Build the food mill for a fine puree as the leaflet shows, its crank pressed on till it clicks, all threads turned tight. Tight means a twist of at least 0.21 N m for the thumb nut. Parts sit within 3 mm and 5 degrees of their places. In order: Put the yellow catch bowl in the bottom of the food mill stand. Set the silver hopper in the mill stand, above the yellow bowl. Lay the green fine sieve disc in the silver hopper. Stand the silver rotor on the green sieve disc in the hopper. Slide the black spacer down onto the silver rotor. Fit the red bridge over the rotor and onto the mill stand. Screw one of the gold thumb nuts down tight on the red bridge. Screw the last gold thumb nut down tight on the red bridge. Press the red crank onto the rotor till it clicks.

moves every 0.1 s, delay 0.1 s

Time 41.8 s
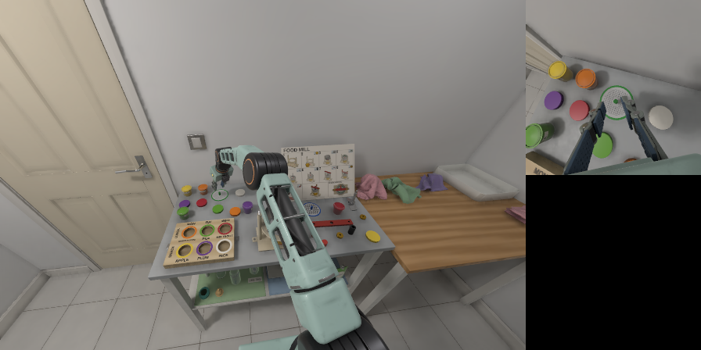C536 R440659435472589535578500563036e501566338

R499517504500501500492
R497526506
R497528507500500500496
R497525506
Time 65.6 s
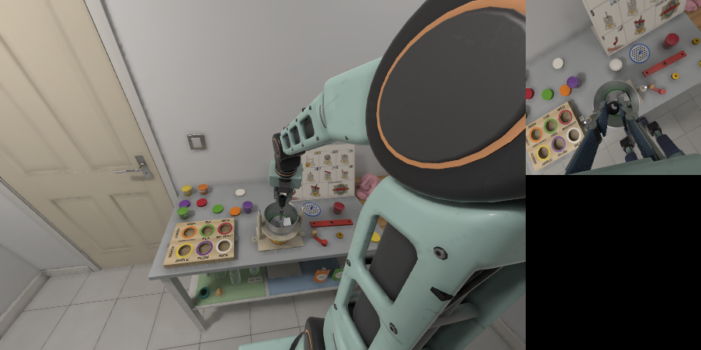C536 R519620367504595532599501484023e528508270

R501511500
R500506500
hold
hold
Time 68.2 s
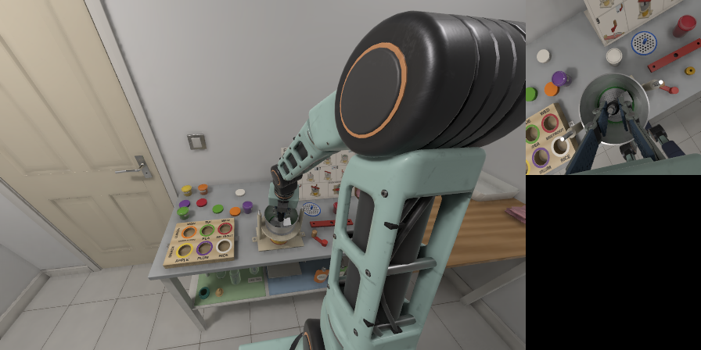C536 R519640367504595532599501484023e528511284

hold
hold
hold
R500492499
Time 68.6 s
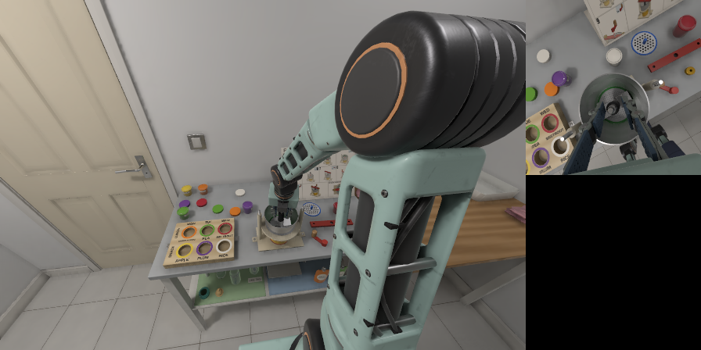C536 R519640367504595532599501484038e528511284

R500481497
R499467494
R499459493
R502463497499501500500
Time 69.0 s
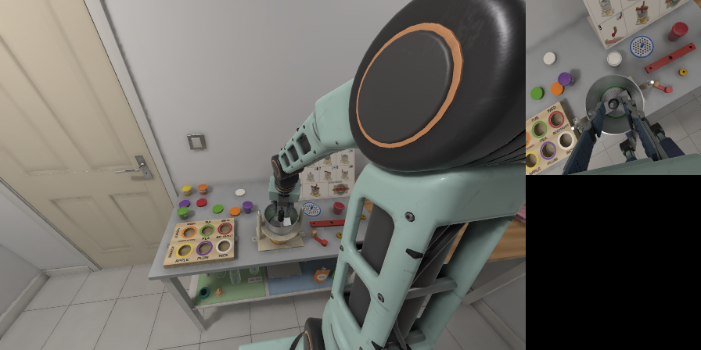C536 R519630366504595532599501484038e528510277

R508474501498504500503
R521486508497511502500
R535493513497517503500
R546499515496522504500
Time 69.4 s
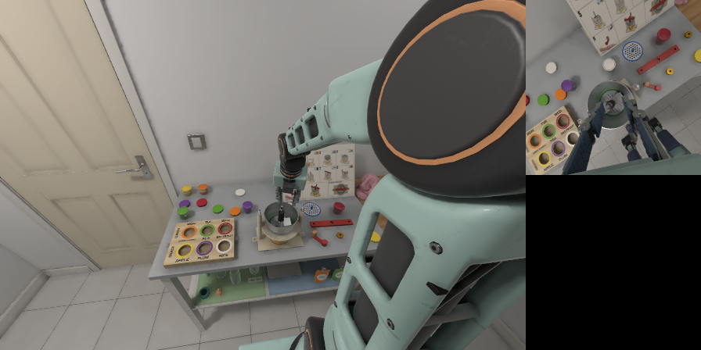C536 R525619367506596529596502473041e528508271

R549505516496525505504
R548515516495526505500
R546524516495527505500e518511538
R544530515496526504500
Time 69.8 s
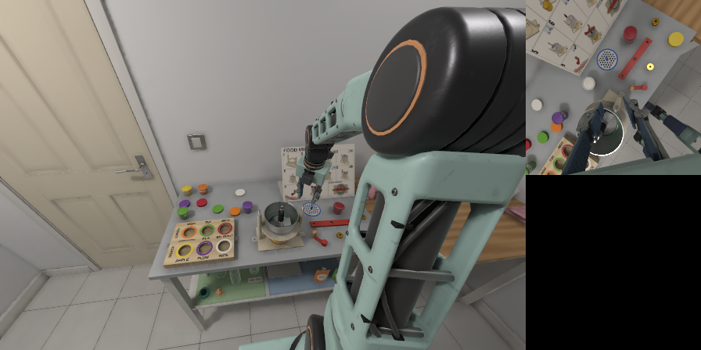C536 R546623374507598519579506439045e533511282

R542533514496526504505
R539534513496525504500
R540534513496525504500
R541535514496525504500
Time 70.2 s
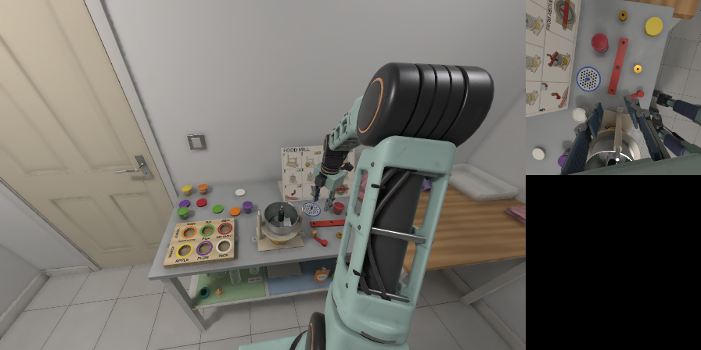C536 R564638380506599509549505413050e542519300

R539534513496525504504
R535532512497523504500
R530530510497520503500
R520526507498512502500
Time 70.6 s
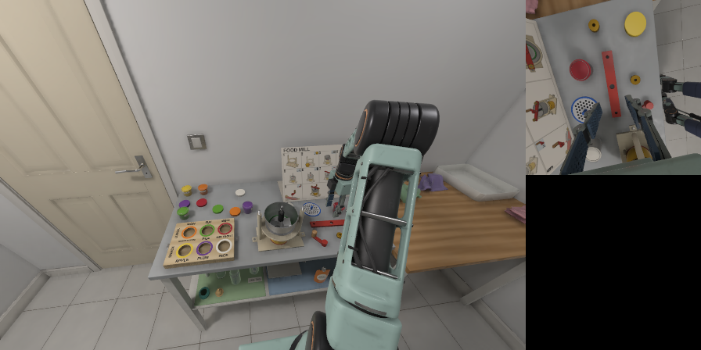C536 R581653385501600501514501401054e551532316

R509520503500504500500
R502510501
hold
hold
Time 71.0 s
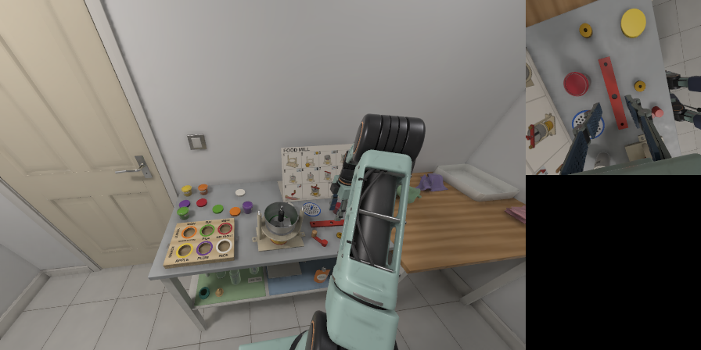C536 R585660386500600500507500400054e555539321

hold
R500508499500500500497
R500517498500500500493
R500525498
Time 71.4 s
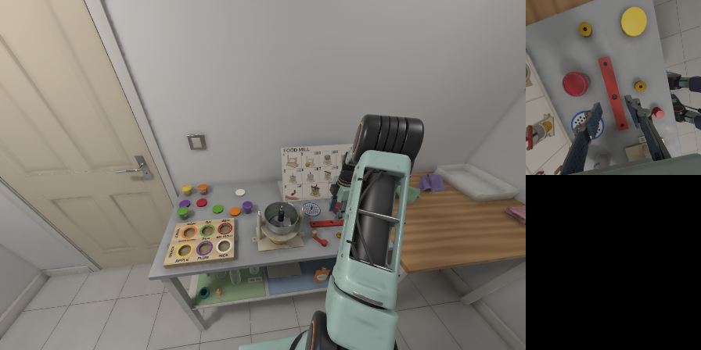C536 R585662386500600500507500400049e555539322

R500528499501501500500
R500526499500501500497
R500519499500500500500
R500510500
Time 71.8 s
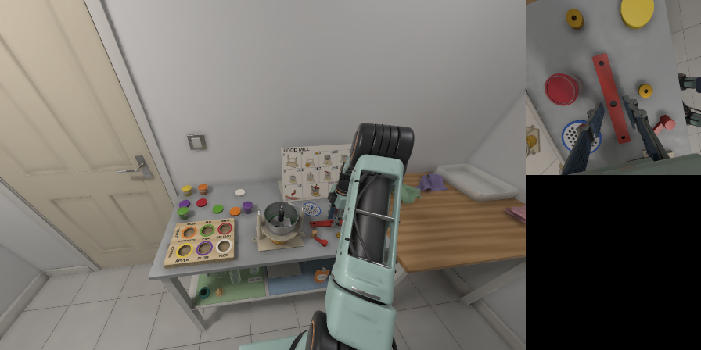C536 R585673385500600499506499400044e556545326

hold
hold
R500500500500500500476
hold
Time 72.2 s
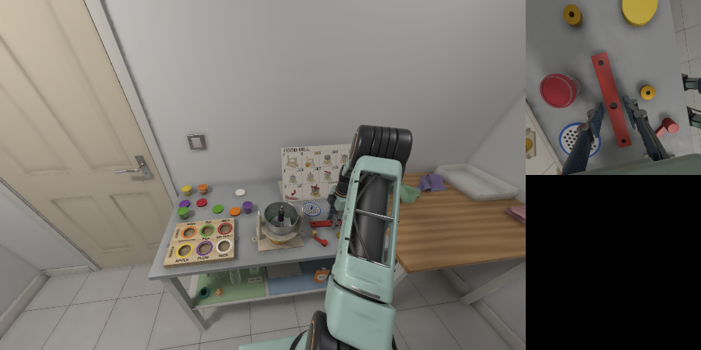C536 R585675385500600500507500400042e557546326

hold
hold
hold
hold
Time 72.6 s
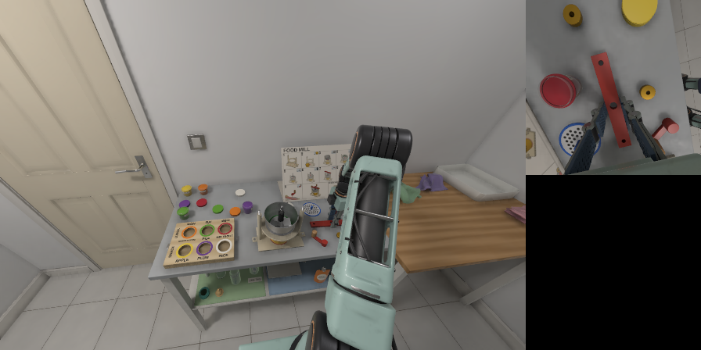C536 R585675385500600500507500400029e557546326

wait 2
R500492500
R499483500
R494470499
R488459498e492476482
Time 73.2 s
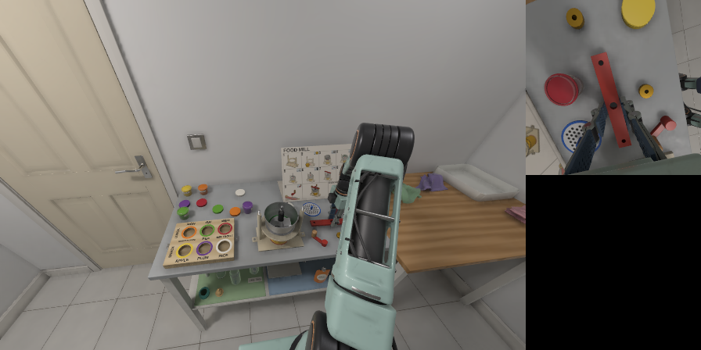C536 R584672385500600500507500400029e556544325

R483454497e489474479
R480453496500499500500e485474479
R478455496
R477455496499499501500
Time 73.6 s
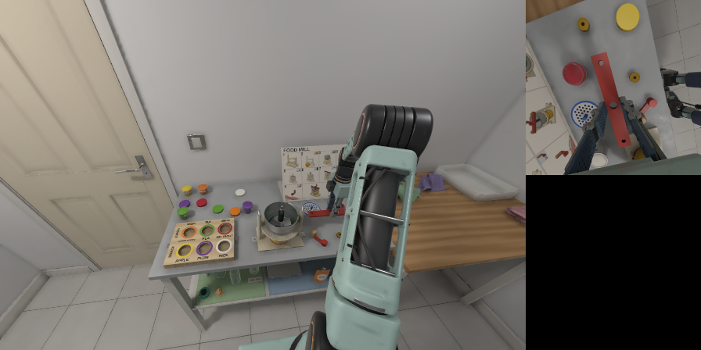C536 R578652384501600501507501400029e550532316

R475455496499499501500
R473457496
R468462494500499500500
R463467494
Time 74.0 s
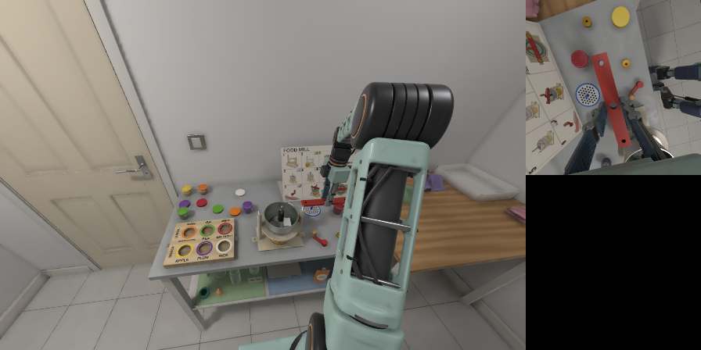C536 R567633383500600500508500400029e543523307

R458473493499499500500
R454480492
R452487492
R451492492500499501500
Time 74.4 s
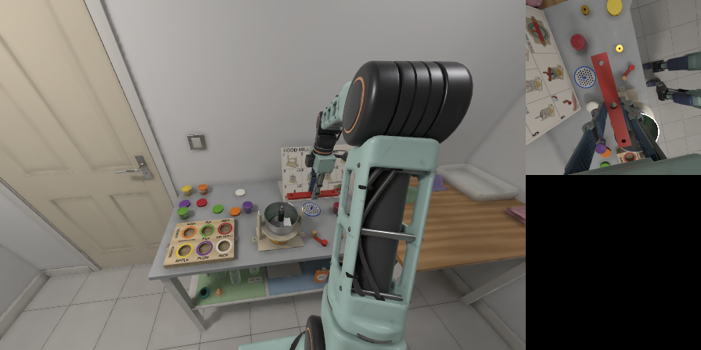C536 R549621380501600500510500400029e535518299

R450494492
R451495491
R460498493500499500500
R470501495
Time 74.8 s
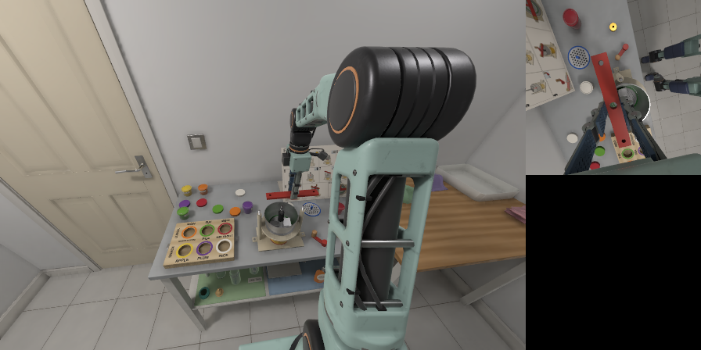C536 R527618376500600500510500401029e529515294

R483506497
R492510499
R498508500
hold
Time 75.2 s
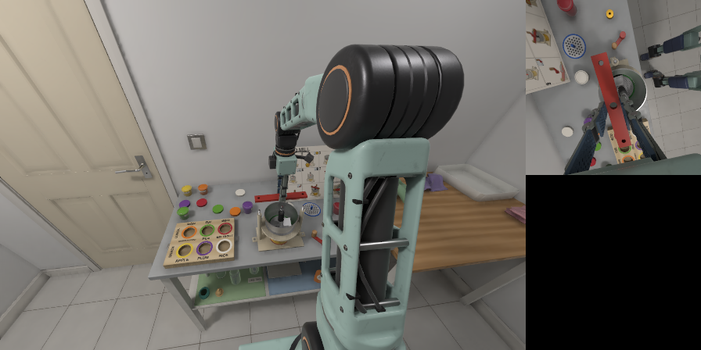C536 R518620375500600501511500401029e527515294

hold
hold
R501501495
R502502489
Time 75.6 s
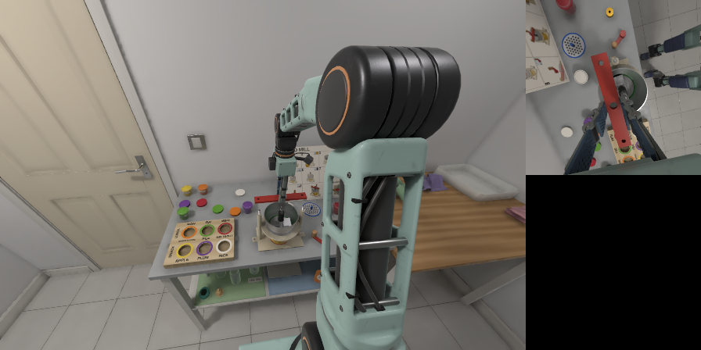C536 R518621375500600501511501401029e527515294

R502502485
R502503484
R502505489499500500500
R501507496
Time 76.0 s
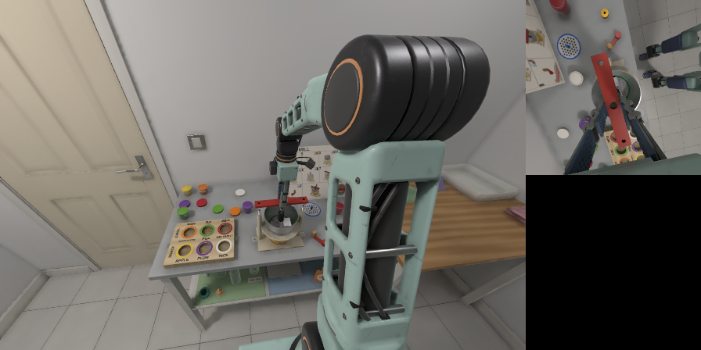C536 R519622369500600501511501401029e527513290

R501508500
R500507500
R500504500
hold
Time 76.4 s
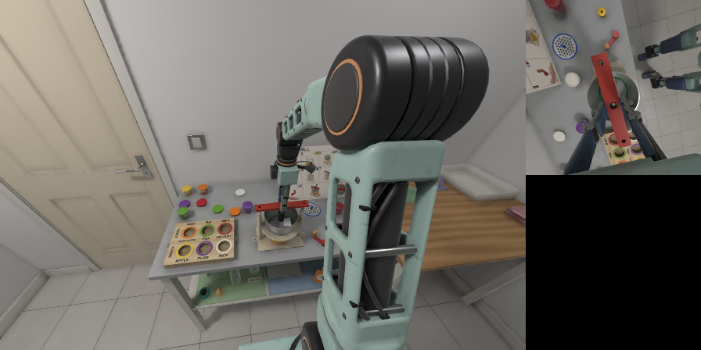C536 R519625368500600500511500401029e527514291

R500500500
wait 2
R500502500
R500503500
R500504500
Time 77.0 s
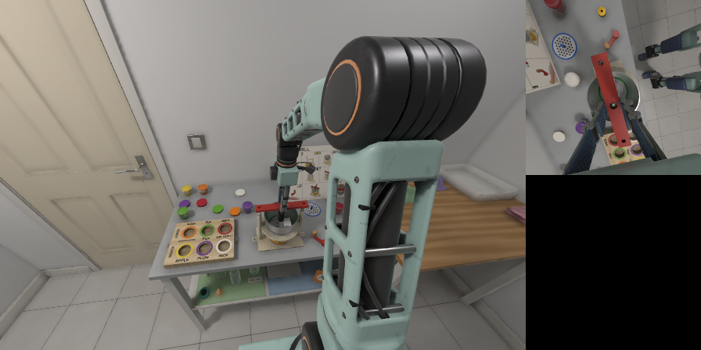C536 R519626368500600500511500401029e527514291

R500505500
R500505499
R500504499
R500504500
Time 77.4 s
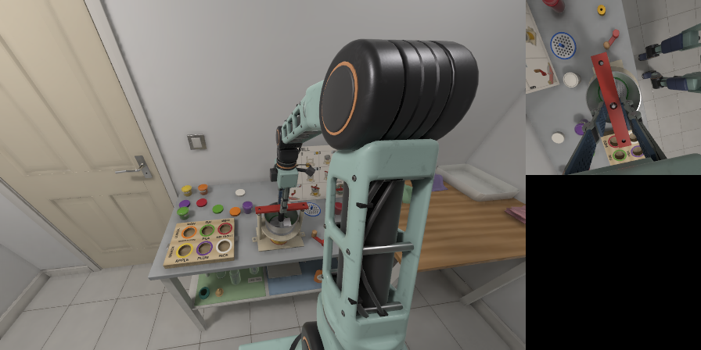C536 R519628368500600500511500401029e527514292

R500505501
R500505500
R500505500
R500504500
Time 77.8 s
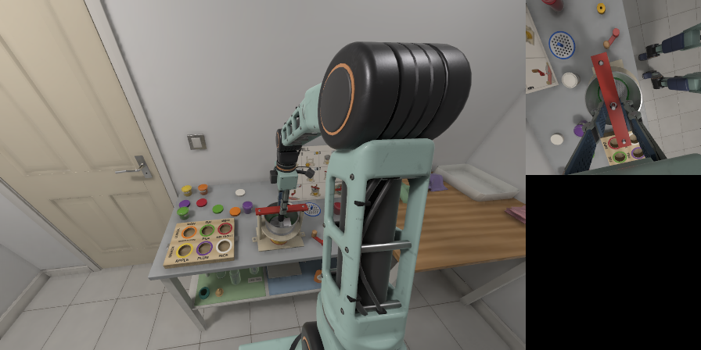C536 R519630368500600500511500401029e527515293

R500504500
R500504500
R500503500
hold
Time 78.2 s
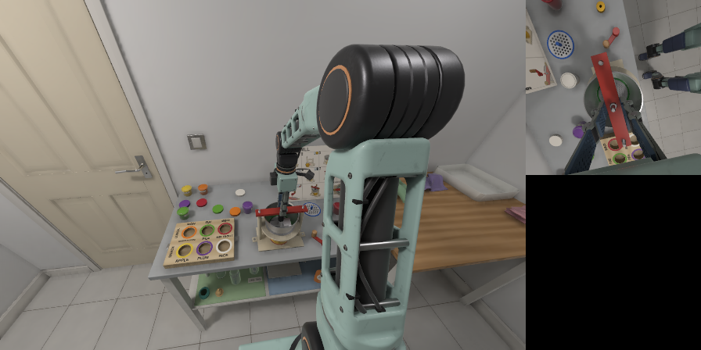C536 R519632368500600500511500401029e527515294

hold
R500500500500500500514
hold
hold
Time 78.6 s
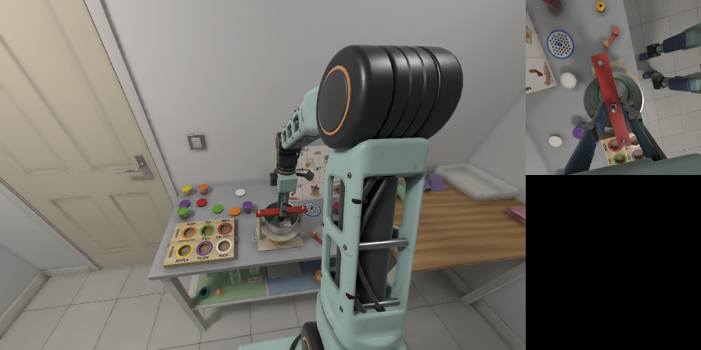C536 R519632368500600500511500401033e527515294

hold
hold
hold
R500493500
R500484500
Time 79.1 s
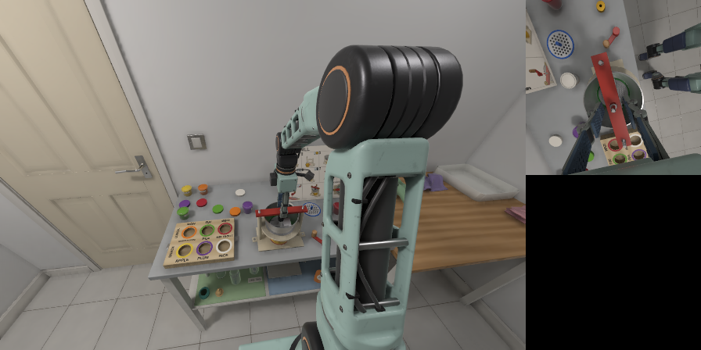C536 R519632368500600500511500401044e527515294

R500475500
R502472500
R510479502500497500500
R521490506500493500500
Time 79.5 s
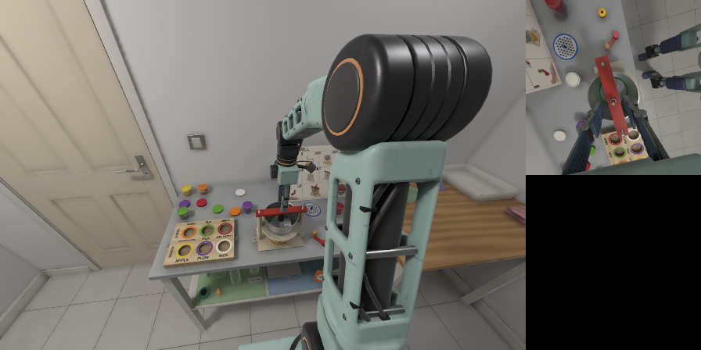C536 R519623368500600500511500401044e527513289

R534497510500488500500
R545500512500485500503
R551503513500483500500
R551506513500482500500e519507515
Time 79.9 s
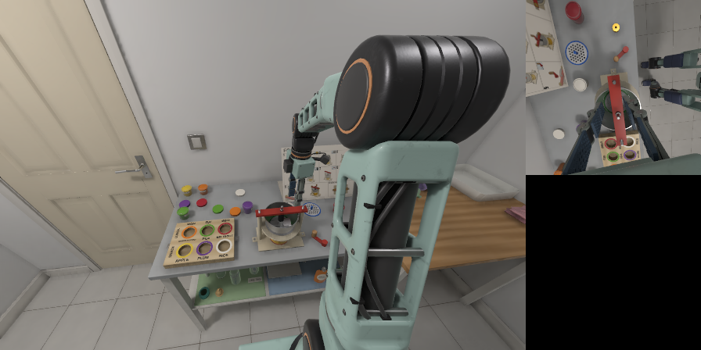C536 R533620371500600500528500404045e531514291

R550510513500482499500e521509517
R549514513500483499500
R547517513500483500500
R548519513501482500500
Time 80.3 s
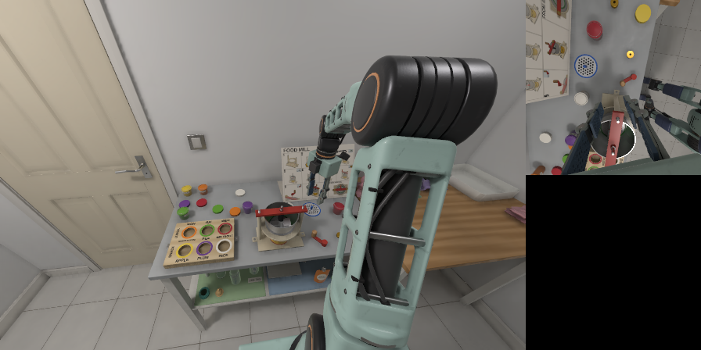C536 R555624377500600500552500415047e539518299

R547520512501482499500
R547520512501483499503
R547520513501483500500
R547520512500483500500
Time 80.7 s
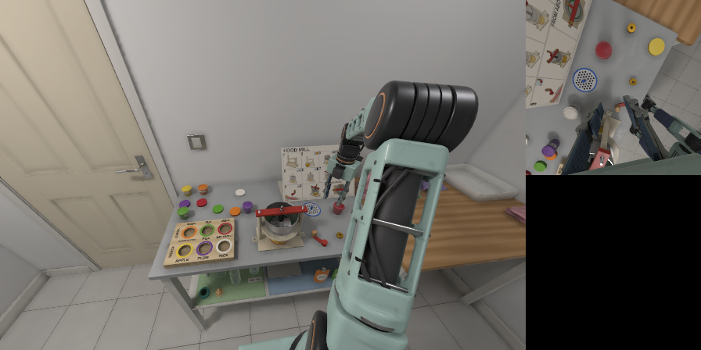C536 R577633382500600500573500432047e550525307

R547520512500483499500
R547520512501482499500
R546519512501483499500
R547519513501483499500
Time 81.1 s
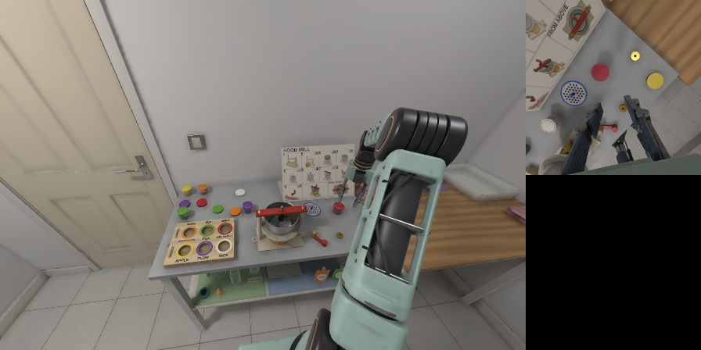C536 R597642387499600499588500453050e563536315

R546520513501483500503
R546521512501483500500
R541520510501484499500
R531518508501487499500
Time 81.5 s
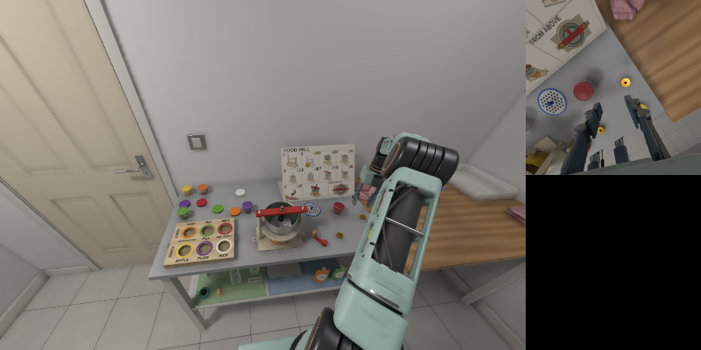C536 R618651392499600499598501478053e576553321

R519517505500493499500
R508515503
R502509501
hold
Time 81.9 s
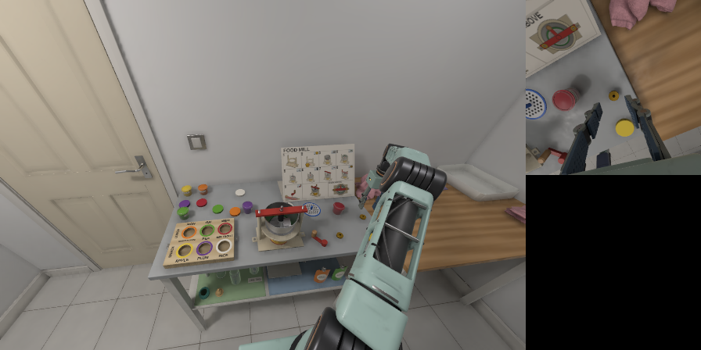C536 R627658395500600499599500490053e581565324

R500500500
hold
R500502500501500500497
R500508499
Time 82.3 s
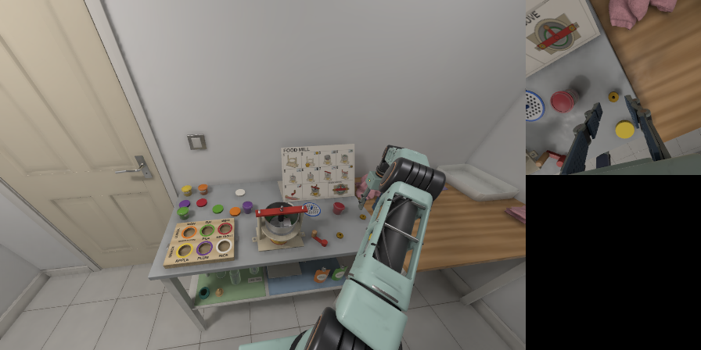C536 R627659395500600499599500490053e581565324

R500516499500500500492
R499525499
R499529499
R500525498
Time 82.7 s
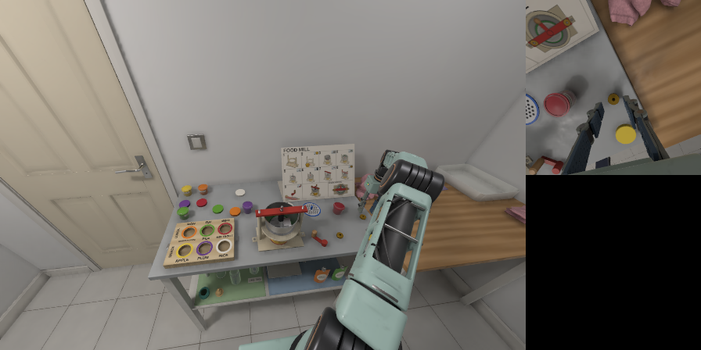C536 R627666394500600500599500490044e582567325

R500519499
R500510500
R500503501500500500497
hold
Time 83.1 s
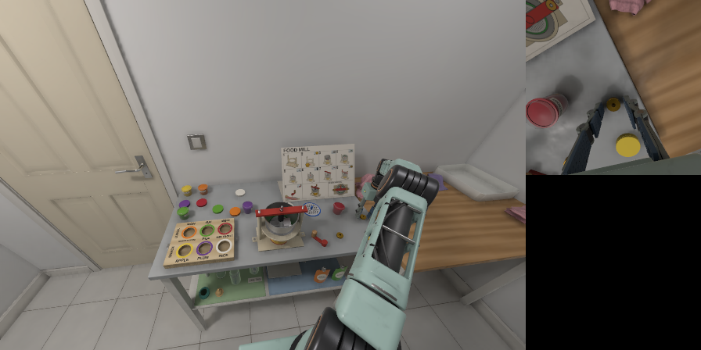C536 R627674394500600500599500490045e582571326

R500500500500500500477
hold
hold
hold
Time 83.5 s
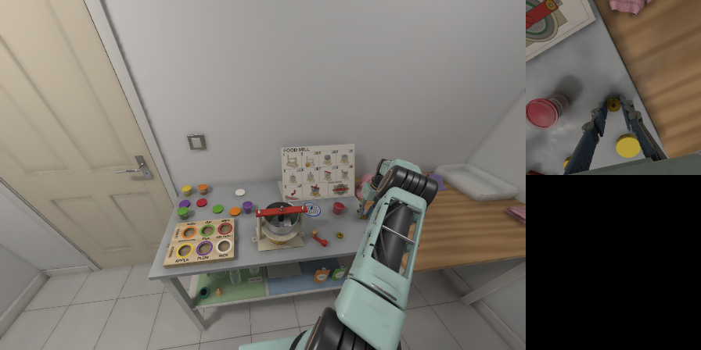C536 R627674394500600500599500490028e583572326

hold
R500500500500500500492
hold
hold
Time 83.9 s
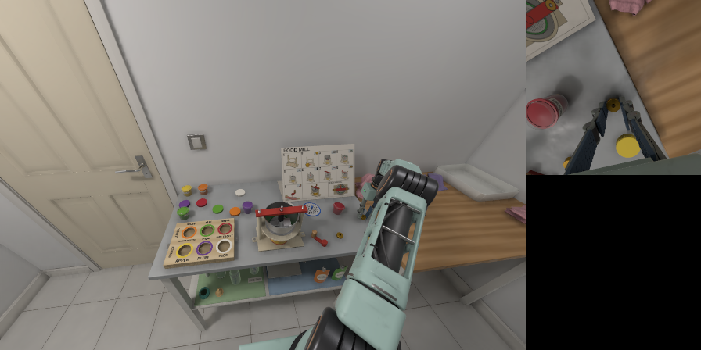C536 R627674394500600500599500490027e583572326

R500491500
R498481499500498500500
R490468496501491500500
R480459493500482500500e493460484
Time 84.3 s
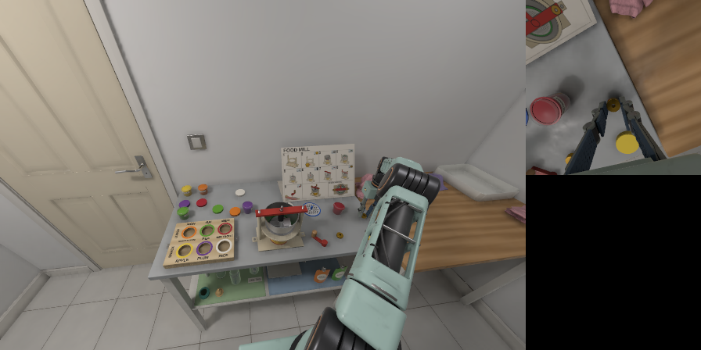C536 R627670394500600500600500491027e582569325

R470458491500474500500
R463465489499468500500
R458472487499464500500
R457476486499463500500
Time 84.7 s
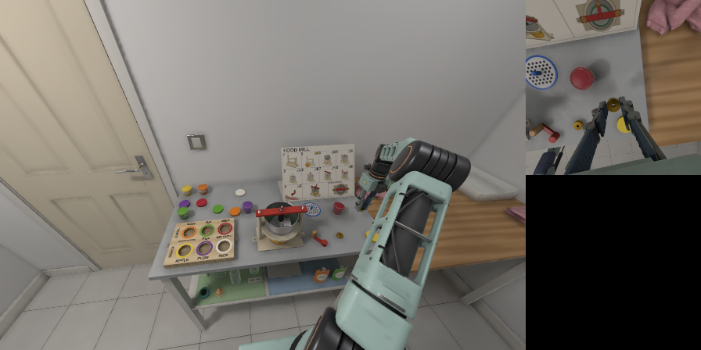C536 R615654390501600501596499528027e577550317

R456478485499461501500
R456478486499461501500
R456478486499461501500
R456478486500462500500
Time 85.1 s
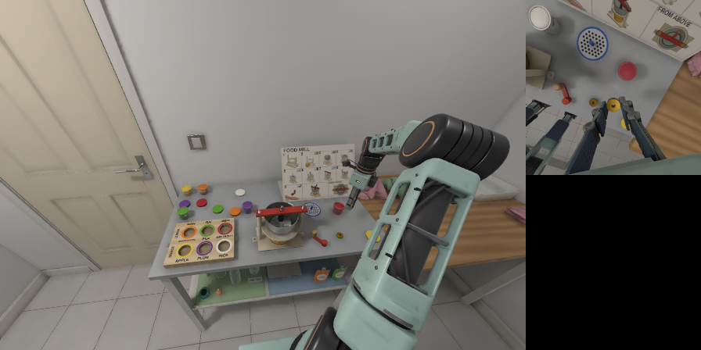C536 R595644384501600501565499576027e571536308

R456479486500462500500
R456480486499462501500
R456481486499461501500
R456481486499461500500
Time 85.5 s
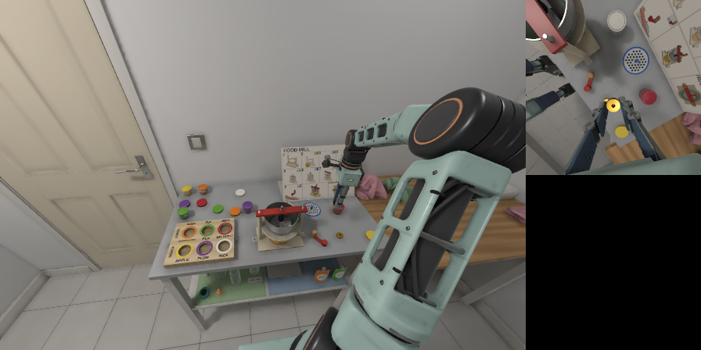C536 R576634378501600501513499599027e564526300

R456482486499462500500e491488484
R456482487499461501500
R457483487499462501500
R458484487500463501500
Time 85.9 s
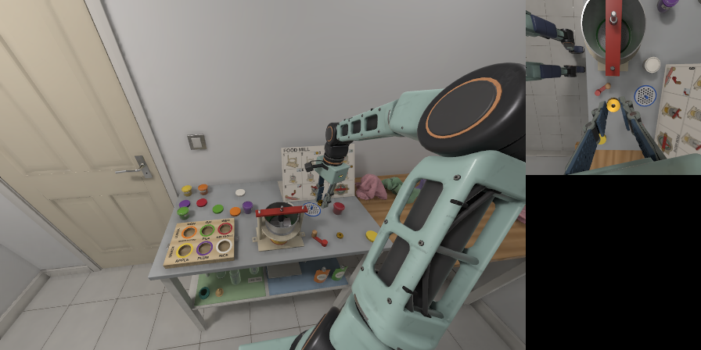C536 R557626372501600500454500589027e559520292

R463487488500467500500
R473492491499474500500
R483501495499484501500
R492508498
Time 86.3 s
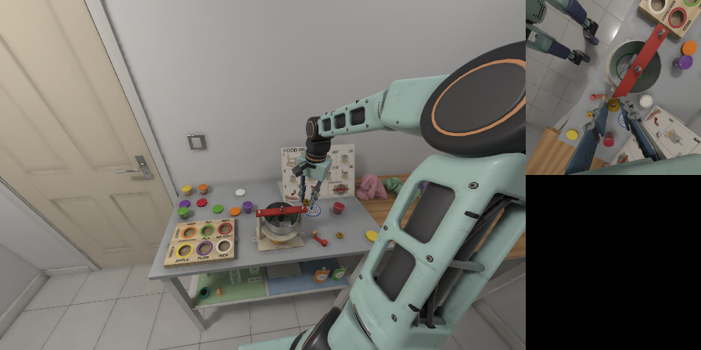C536 R541621368501600500418501557027e554516288

R498507499
R500503500
hold
hold
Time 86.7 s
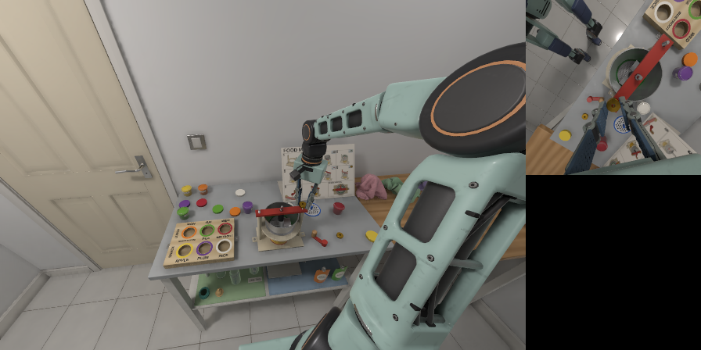C536 R539623367500600500415500552027e554517288

R502501505
R505503509
R505505508
R503506505
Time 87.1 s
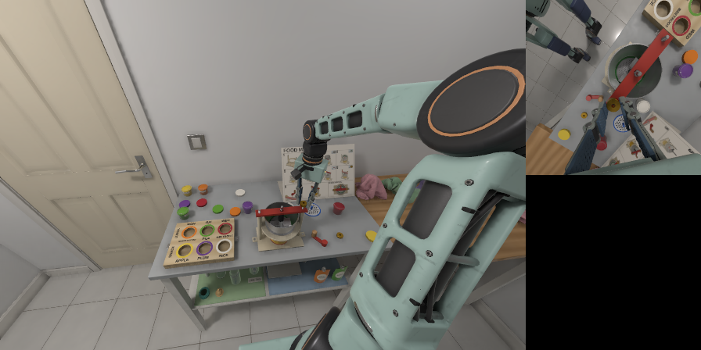C536 R540624369500600500415500552027e556518290

hold
hold
hold
R500500500
R500502500
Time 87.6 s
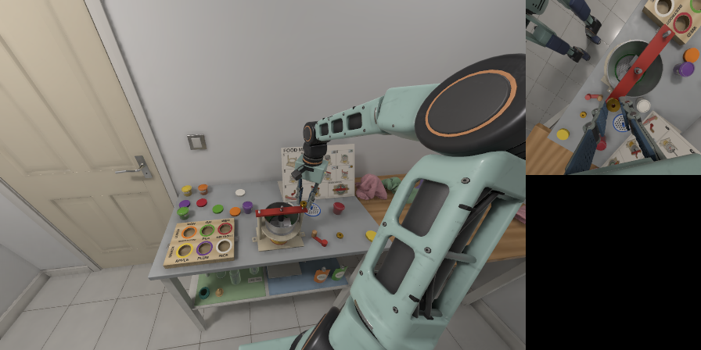C536 R540625370500600500415500552027e557519292

R500503500
R500504500
R500504500
R500505500
